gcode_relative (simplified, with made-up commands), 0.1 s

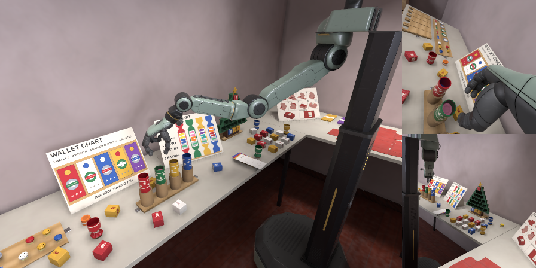R 509 697 248, 1 1 -100, 67 75 2, 50, tips 20 22 148, 30 90 150, 8 91 150, -13 48 79. Base. Camera -250 1145 727, 66 -63 -42, -70 -72 -2

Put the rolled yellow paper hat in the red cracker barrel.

G91 G1 X9.9 Y-17.6 Z10.8 A0.1 B-0.4 C-1.1 S49.6
